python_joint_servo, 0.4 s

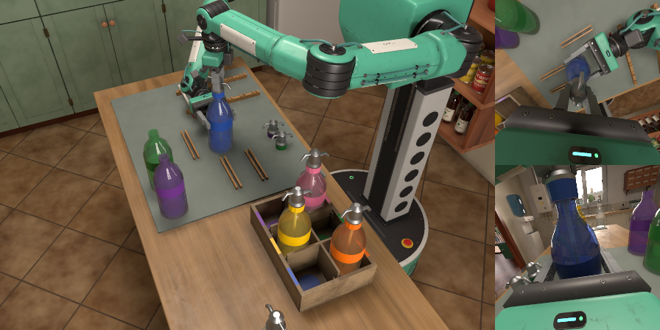R joints 83 37 -123 82 30 57 -139, 602 -70 121, -6 100 1, 100 5 2, 78. L joints 100 6 -95 80 -80 88 33, 599 -76 252, 1 1 -100, -64 -76 -1, 27. Torso joints 702. Base. Camera 979 984 1055, -28 -64 -71, -91 42 -2
right.servo_j([1.447, 0.645, -2.153, 1.433, 0.529, 1.000, -2.424])
right.gripper.move(0.078)
left.servo_j([1.754, 0.106, -1.658, 1.395, -1.397, 1.538, 0.577])
left.gripper.move(0.027)
torso.move(0.702)
base.move(0.000, 0.000, 0.000)

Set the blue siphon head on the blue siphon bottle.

right.servo_j([1.444, 0.645, -2.152, 1.431, 0.531, 1.005, -2.423])
right.gripper.move(0.068)
left.servo_j([1.753, 0.111, -1.652, 1.398, -1.392, 1.537, 0.563])
left.gripper.move(0.000)
